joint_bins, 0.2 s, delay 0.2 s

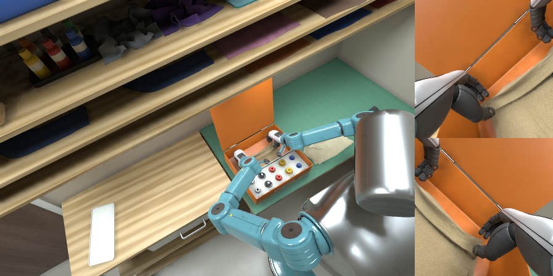R joints 56 24 -87 87 8 -63 83, 530 -84 43, 13 0 -99, 99 1 13, 26, tips 15 26 124, 21 67 126, 4 68 125. L joints 53 29 -83 89 8 -61 80, 532 120 42, 13 0 -99, -99 1 -13, 27, tips 15 -26 124, 21 -68 126, 4 -67 126. Torso joints 367. Base. Camera 26 399 1178, 54 -15 -83, -48 -86 -16

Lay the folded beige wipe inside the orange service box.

131 131 131 136 138 122 123 71 128 128 128 128 128 128 128 128 128 131 131 130 136 139 121 122 72 128 128 128 128 128 128 128 128 128 128 128 128 128
